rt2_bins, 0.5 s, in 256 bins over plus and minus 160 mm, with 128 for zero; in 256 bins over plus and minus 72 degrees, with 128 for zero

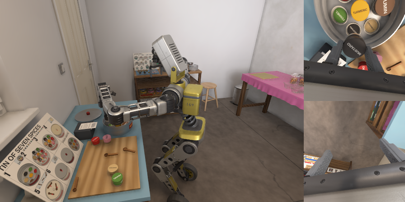R 330 -340 1077, 0 0 -100, 53 85 0, 110. L 476 252 939, 0 0 -100, -90 43 0, 50. Base. Camera -204 1027 1508, 36 -83 -43, -92 -38 -4

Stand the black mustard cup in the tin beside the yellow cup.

0 128 128 128 128 128 128 0 129 126 128 128 128 127 174 128 128 128
